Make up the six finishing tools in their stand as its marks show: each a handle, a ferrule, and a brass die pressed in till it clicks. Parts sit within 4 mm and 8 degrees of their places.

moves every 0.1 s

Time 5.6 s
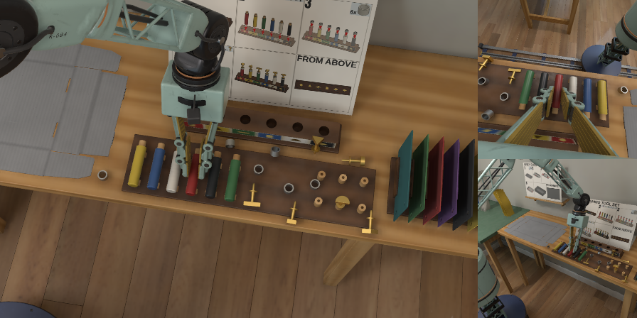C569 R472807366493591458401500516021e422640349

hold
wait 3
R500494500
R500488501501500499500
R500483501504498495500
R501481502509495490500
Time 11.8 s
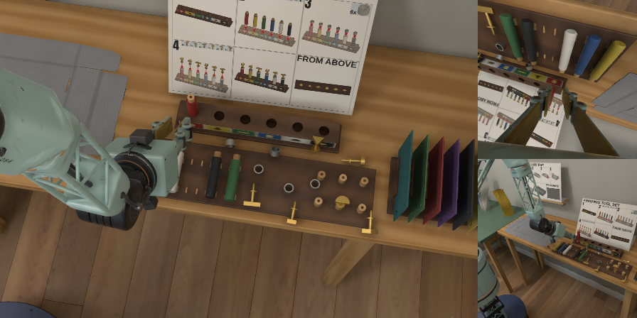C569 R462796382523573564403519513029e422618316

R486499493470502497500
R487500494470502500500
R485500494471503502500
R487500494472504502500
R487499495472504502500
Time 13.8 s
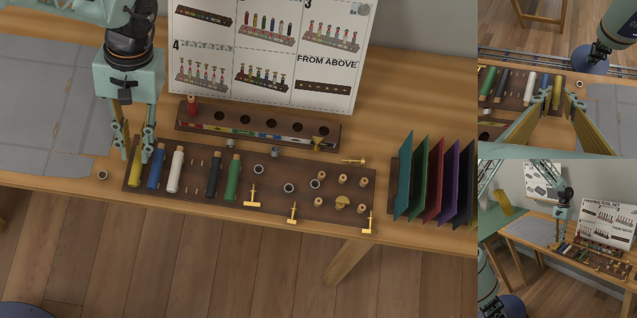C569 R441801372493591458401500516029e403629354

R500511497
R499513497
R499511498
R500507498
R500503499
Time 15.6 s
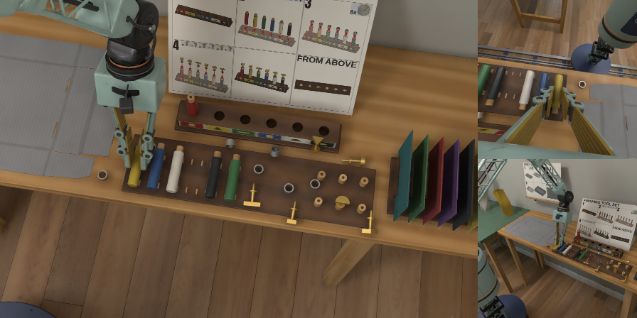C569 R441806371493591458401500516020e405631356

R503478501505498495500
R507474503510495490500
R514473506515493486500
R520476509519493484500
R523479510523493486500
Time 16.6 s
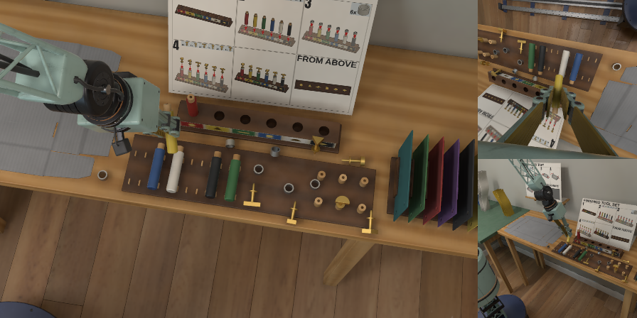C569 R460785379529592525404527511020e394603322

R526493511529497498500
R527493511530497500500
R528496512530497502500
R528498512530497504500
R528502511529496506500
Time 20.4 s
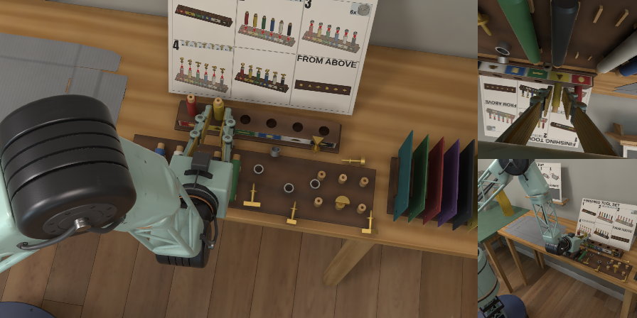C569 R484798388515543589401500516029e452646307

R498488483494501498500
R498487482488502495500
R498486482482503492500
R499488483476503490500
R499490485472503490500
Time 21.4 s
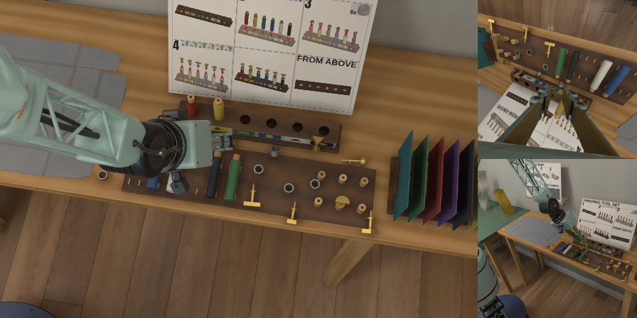C569 R485787371534588533406534508029e411609313

R511495490471505501500
R515497493472506502500
R517499496473508503500
R515506496474509506500
R512512496475509510500
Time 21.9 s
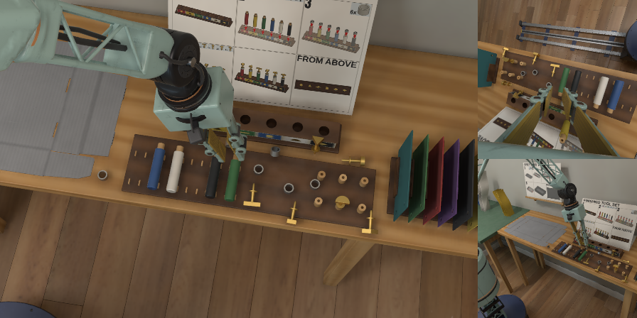C569 R492788367526596486404526505029e409615328

R508517495478510514500
R504520496481510516500
R502520496485508515500
R501519497490506513500
R499514497494504508500
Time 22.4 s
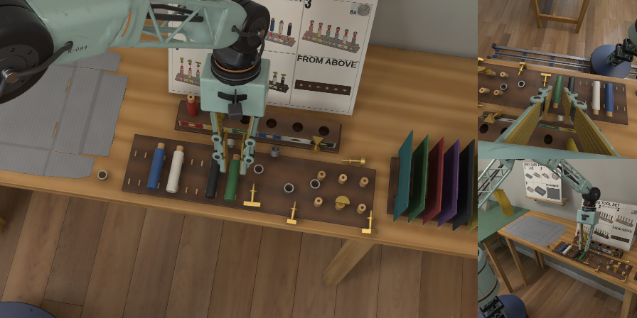C569 R493797365496592460401502515029e427640343

R499511497497502504500
R499507498
hold
R500501500500500500500
hold
hold
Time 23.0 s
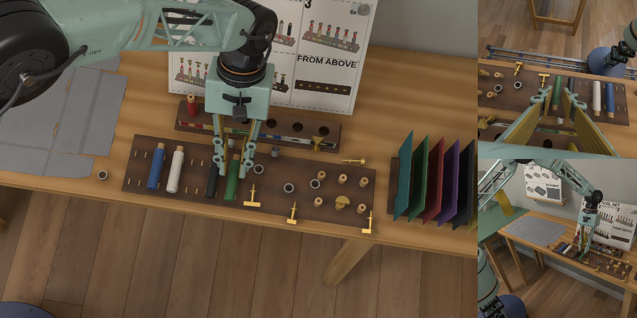C569 R493800364493591459401500516029e430644344

hold
R500504499
R500509498
R500513497
R500513497
R500511498
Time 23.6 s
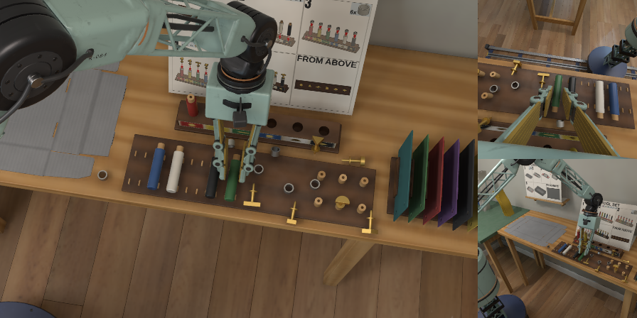C569 R493805363493591458401500516029e431647345

R500507499
R500503499
hold
hold
hold
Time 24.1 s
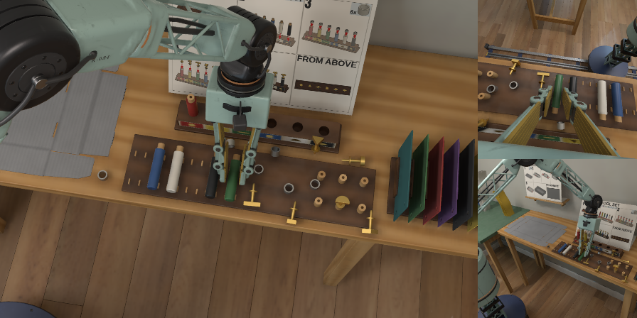C569 R493807362493591459401500516029e432648345

R500500500500501500471
hold
R500501500500500500500
hold
hold
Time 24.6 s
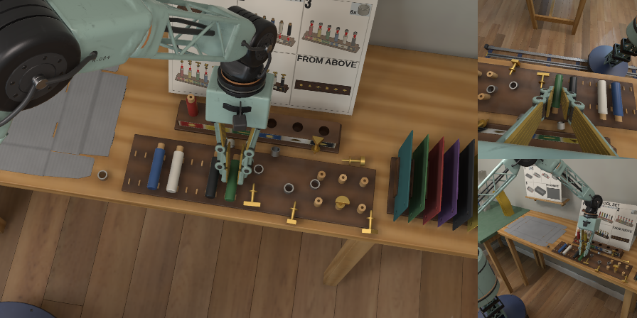C569 R493807362493591459401500516020e432648345

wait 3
R500495500
R500489500500499499500
R500482500503497493500
R501479501507495487500
R501478503511493483500
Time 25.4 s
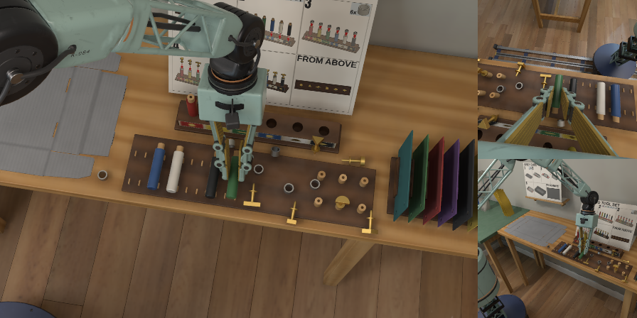C569 R493800362503593462401509513020e426638342

R502479506516491481500
R501481508520492482500
R501482509524492485500
R501486511526493491500
R501488512527494495500
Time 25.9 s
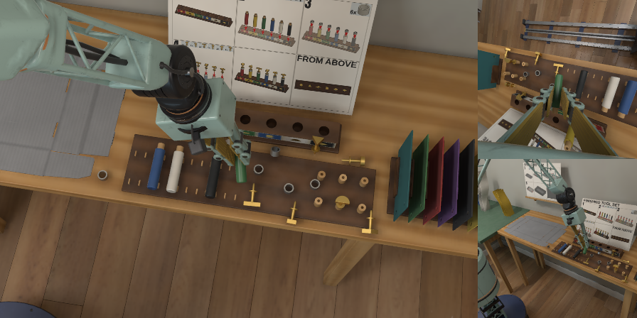C569 R494791367535594499407535507020e411615327

R503491513528495498500
R503495514529496499500
R503498514529496499500
R501501516531495501500
R501500516531496505500
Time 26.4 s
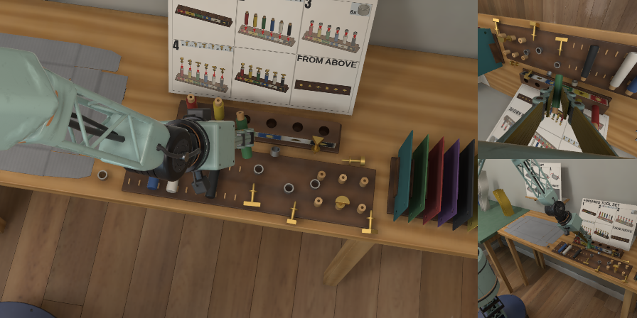C569 R496788375537581545407532518020e418614311

R503500517532495507500
R504502518530494509500
R504502516528493510500
R503503515525492509500
R503504513521493507500
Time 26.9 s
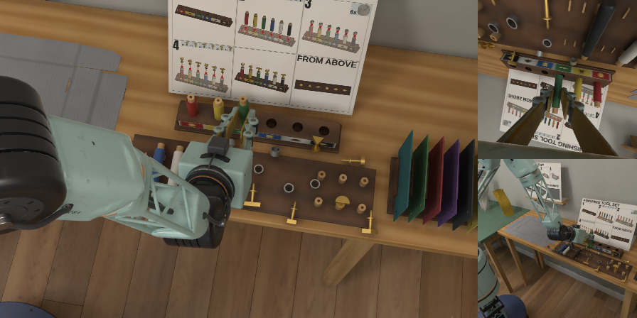C569 R498788384522555581402508521020e441631302

R503505510515495505500
R503507506509497503500
R502506502505499502500
hold
R500501501
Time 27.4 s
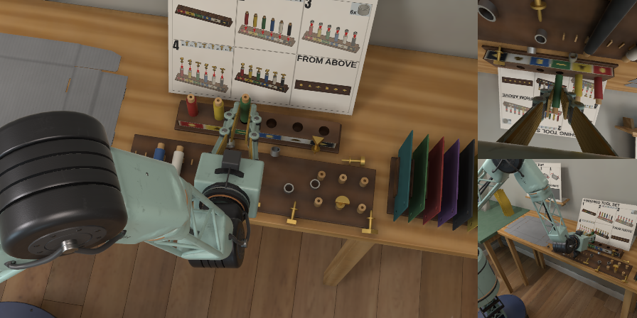C569 R499790387515542589401500516020e451642301

hold
hold
hold
R500502500
R500504500
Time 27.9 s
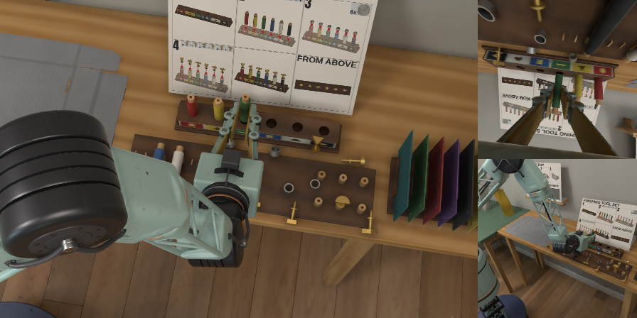C569 R498791387515543589401500516020e451642301

R500508500
R500511500
R501512500
R500512500
R500512500
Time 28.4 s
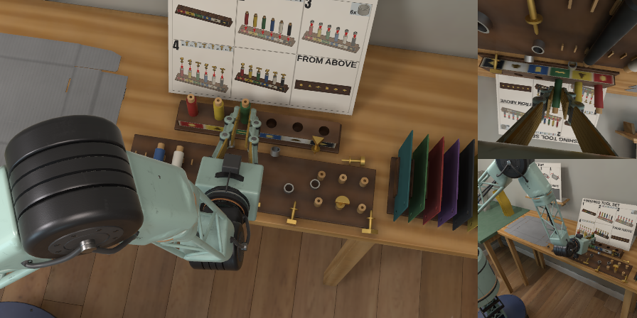C569 R498797387515542589401500516020e454647302

R500511500
R500507500
hold
hold
hold
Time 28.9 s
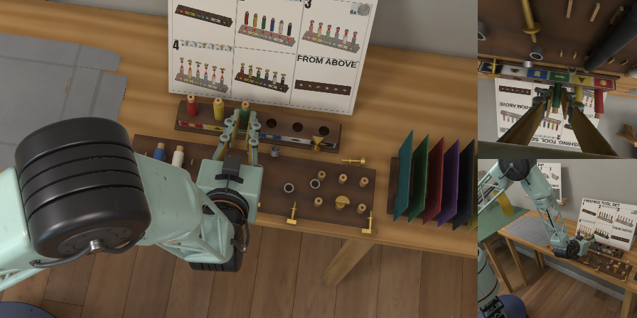C569 R499799387515543589401500516020e456649302

R500500500500500500510
R500500500500500500508
hold
hold
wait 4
R500496495
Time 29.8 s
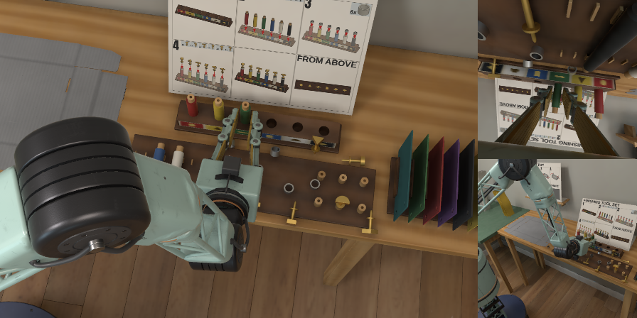C569 R499799387515543589401500516029e456649302

R498492489
R491489485495501499500
R485491484488503497500
R479494488481505495500
R475498491475505494500
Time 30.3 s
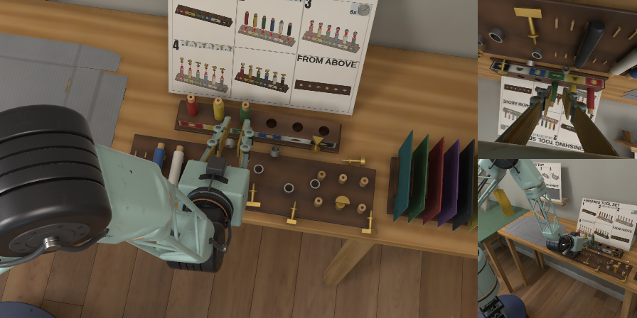C569 R493795380521554582402507520029e446636301

R474500494471504493500
R475500493469503494500
R476501494468502496500
R477501495468502498500
R478500495469503500500
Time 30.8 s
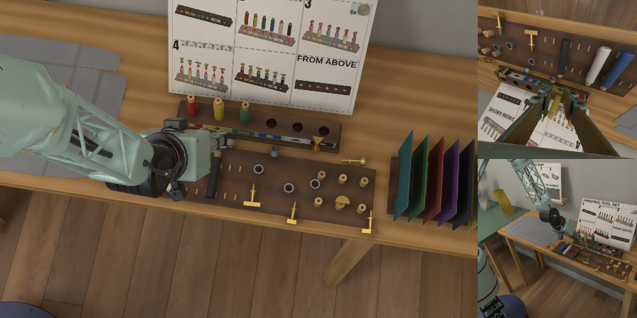C569 R480796377530584545404525515029e417615316

R477500496470503502500
R477500496470504502500
R478500496471504503500
R479500495472505505500
R476501495472506509500
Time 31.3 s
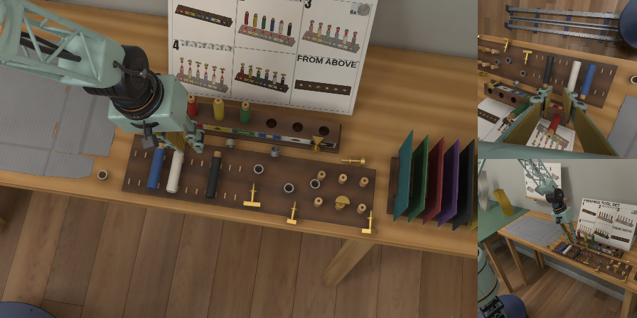C569 R468796374525597498404525508029e402613334

R473502496474507512500
R473504496478508514500
R475505495483507515500
R478506496487506514500
R482506496491504511500
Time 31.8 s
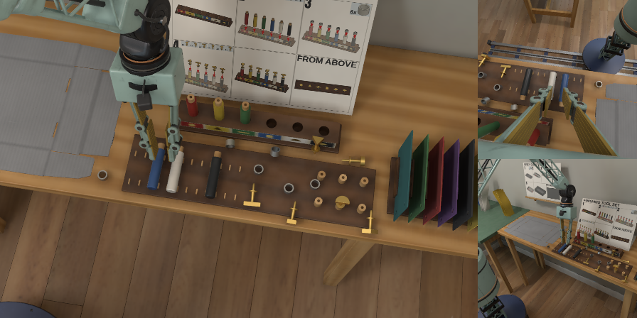C569 R455797372500593463401506514029e405626349

R489507497495502507500
R495506498497501504500
R498504498
hold
hold
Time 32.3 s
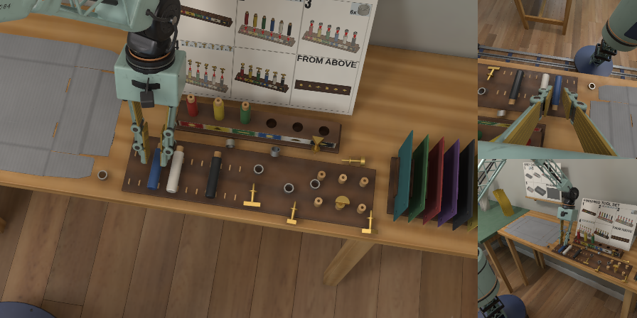C569 R452800371493590458401500516029e408631352

hold
hold
R500504499
R500509498
R500513498
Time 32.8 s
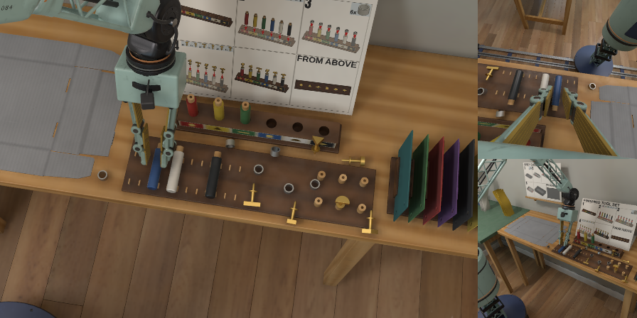C569 R452802370493590458401500516029e409632352

R500513498
R500511497
R500508497
R500504499
hold
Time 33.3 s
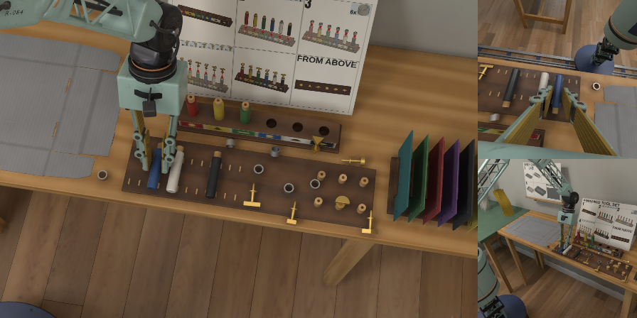C569 R452807369493590458401500516029e411635354

hold
R500500500500500500471
hold
hold
hold
hold
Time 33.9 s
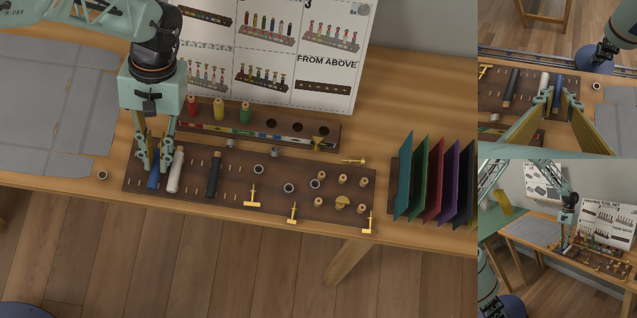C569 R452807369493590458401500516020e411635354

hold
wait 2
R500493500501500499500
R500484500502500498500
R503472501505498494500
R508466502509496489500
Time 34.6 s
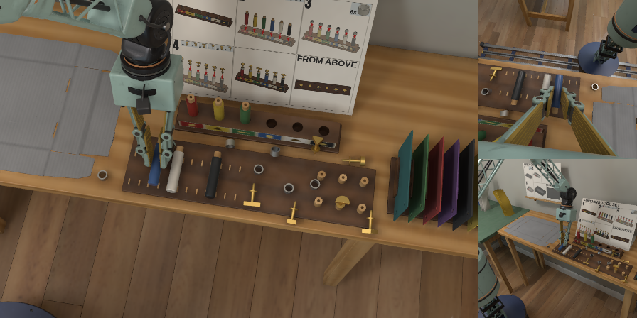C569 R453799370500593463401505514020e406628350

R516462504513494484500
R525464506518494481500
R532470509522494482500
R536476509525495485500
R538483511527496489500
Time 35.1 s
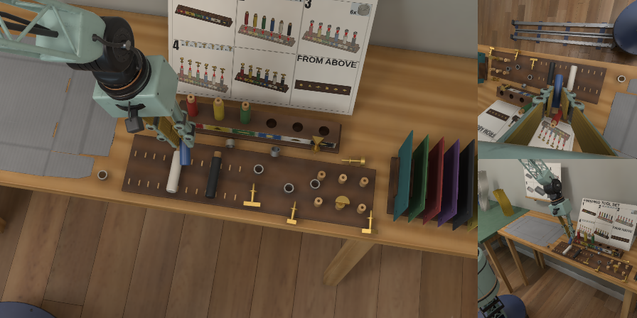C569 R469782373530595499405530512020e394606329

R538487510528496493500
R538490510529496495500
R539490510529496495500
R542490510530496496500
R541492510531496499500
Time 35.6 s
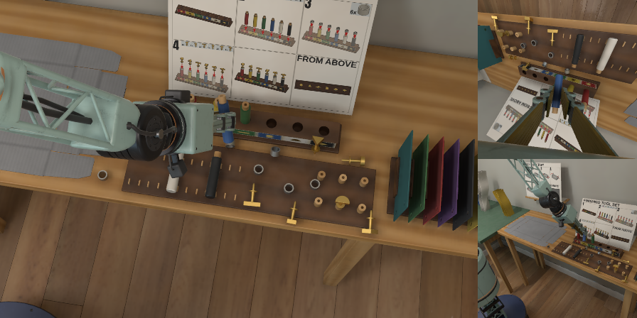C569 R489777379537580546407530522020e406605312

R543495511532496502500
R543499511531494504500
R539508508528493505500
R533515506524492506500
R526521505520493506500
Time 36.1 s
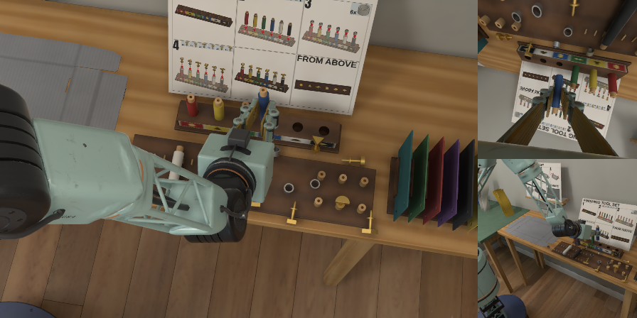C569 R509779384523554581403510521020e437625300

R518528503516494507500
R511528501512496506500
R506522500508498503500
R502514500503499502500
R500507500
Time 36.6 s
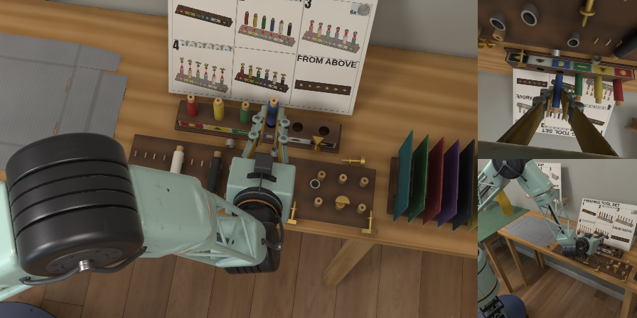C569 R513790385514542590401500516020e455646297

hold
hold
hold
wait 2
R501500500
hold
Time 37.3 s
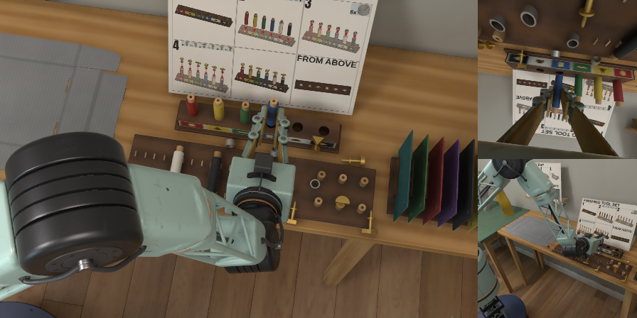C569 R513790385514543589401500516020e455646297

hold
R501502500
R501504500
R501508500
R500511500
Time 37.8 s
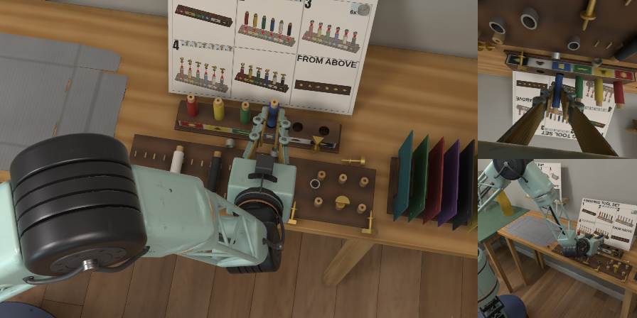C569 R513792385514543589401500516020e456647297

R500512500
R500512500
R500512500
R500511500500501499500
R500507500
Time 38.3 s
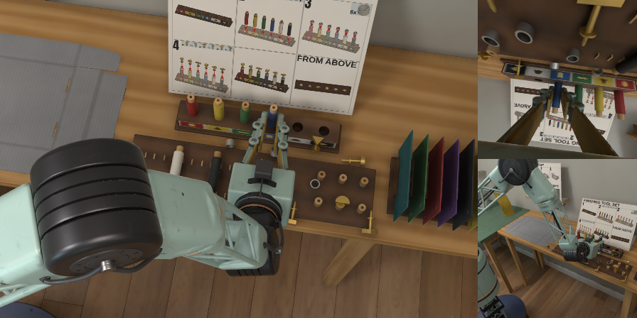C569 R513798385514543589401500516020e459653298

hold
hold
hold
R501500500500500500510
R501500500500500500508
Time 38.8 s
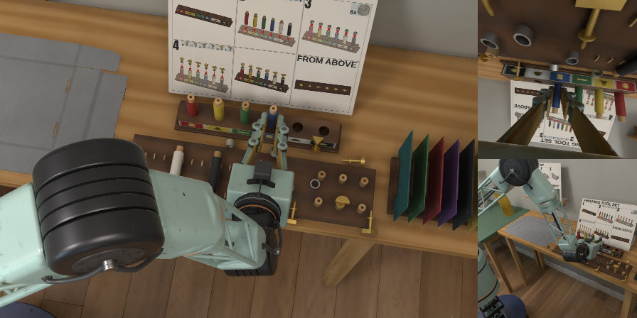C569 R513799385515543589401500516020e459653298

hold
R500500500
hold
hold
hold
hold
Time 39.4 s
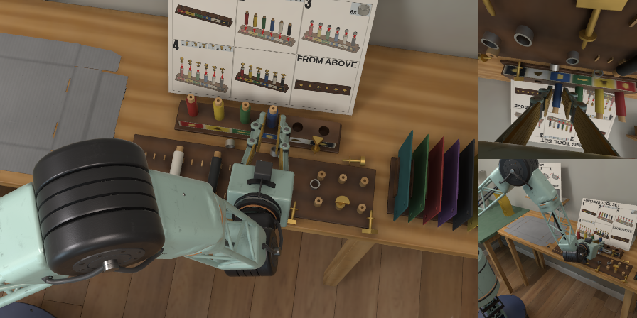C569 R513799385515543589401500516029e459653298

R499496495
R497492489499500500500
R490490484495502499500
R483491484489505497500
R476493488481506495500
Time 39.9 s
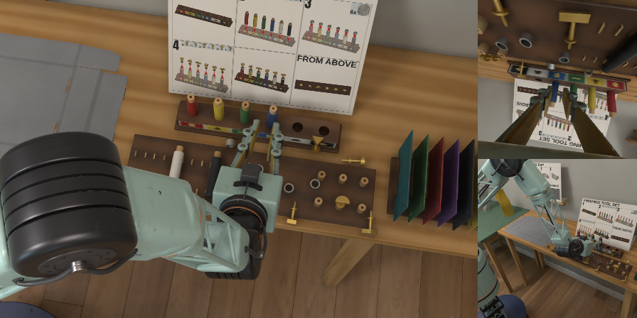C569 R508795378521551584402505521029e454644296

R473498492474506494500
R472500495470506493500
R474500495469505493500
R474501495468503496500
R475501495468503499500
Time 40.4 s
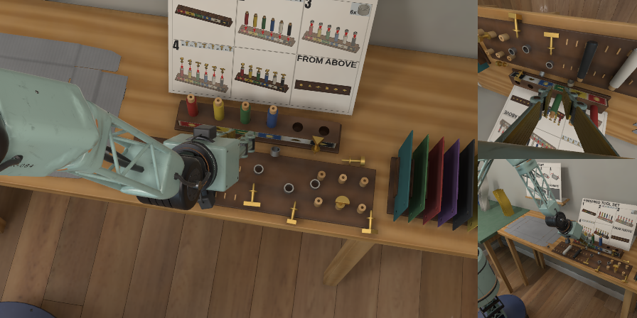C569 R494796375533581548406526520029e427620311

R475500495469503500500
R475500496469503501500
R476501497469504502500
R476501497470505503500
R476501496471505506500
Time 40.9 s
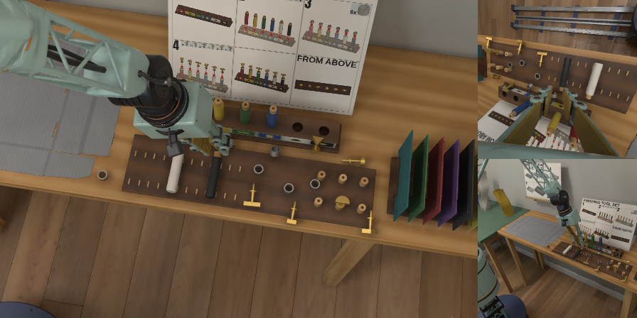C569 R481796372530595500405530510029e408615329

R474501496473506510500
R472502496475507513500
R470504495479507516500
R472505496483507517500
R475505496488506516500
